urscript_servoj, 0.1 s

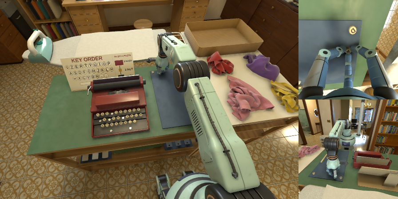R joints -2 69 32 0 66 30, 712 26 845, 10 0 -100, 88 -48 8, 13, tips 0 -14 147, 13 7 147, -12 7 147. Torso joints 277. Base. Head -8 56. Camera 43 200 1515, 55 -8 -83, -14 -99 0
servoj([-0.0354, 1.2077, 0.5550, -0.0052, 1.1459, 0.5323])
rq_move(232)
set_thumb([0.000, -0.014, 0.147])
set_index([0.013, 0.007, 0.147])
set_middle([-0.012, 0.007, 0.147])
set_torso([0.277])
set_base([0.000, 0.000, 0.0000])
set_head([-0.1381, 0.9800])

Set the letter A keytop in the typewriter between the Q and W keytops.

servoj([-0.0354, 1.1358, 0.7034, -0.0055, 1.0696, 0.5329])
rq_move(255)
set_thumb([0.000, -0.013, 0.146])
set_index([0.010, 0.006, 0.146])
set_middle([-0.010, 0.005, 0.145])
set_base([0.000, 0.000, -0.0002])
set_head([-0.1379, 0.9781])
